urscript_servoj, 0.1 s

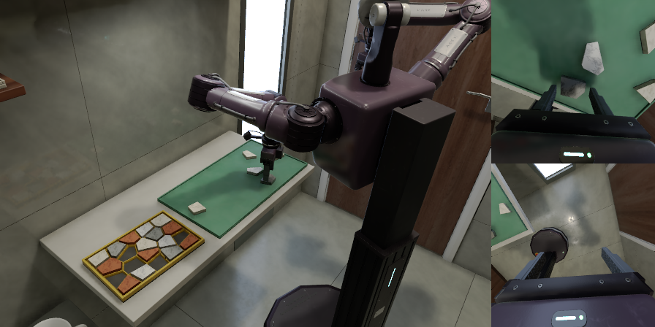R joints 8 133 6 123 -75 43 128, 355 -367 313, 0 0 -100, 0 -100 0, 110. L joints 96 28 -113 118 -69 -5 37, 362 82 46, 0 0 -100, 63 -78 0, 64. Torso joints 753. Base. Camera -572 862 908, 67 -48 -56, -56 -82 3
servoj([0.1329, 2.3168, 0.1002, 2.1434, -1.3036, 0.7427, 2.2364]) # right
rq_move(0) # right
servoj([1.6678, 0.4877, -1.9757, 2.0517, -1.2120, -0.0906, 0.6434]) # left
rq_move(107) # left
set_torso([0.753])
set_base([0.000, 0.000, 0.0000])

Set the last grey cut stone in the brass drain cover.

servoj([1.6563, 0.4876, -1.9835, 2.0450, -1.2040, -0.1028, 0.6362]) # left
set_base([0.000, 0.000, -0.0001])
